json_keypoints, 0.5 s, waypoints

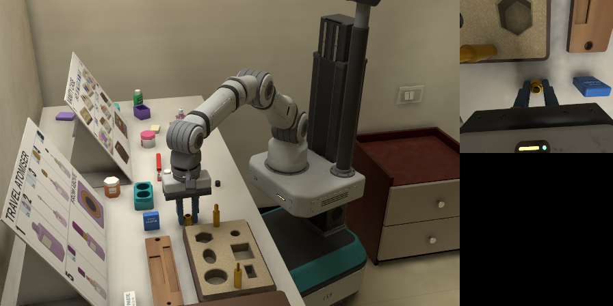R 658 347 15, 0 1 -100, 96 -29 0, 24. Camera 1155 1300 763, -48 -74 -47, -84 54 1
{"arm": {"points": [657.9, 346.2, 134.7, 637.2, 353.6, 14.7, 679.1, 340.9, 14.7]}}

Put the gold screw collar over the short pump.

{"arm": {"points": [647.3, 324.2, 206.8, 637.4, 327.3, 86.8, 657.3, 323.2, 86.8]}}
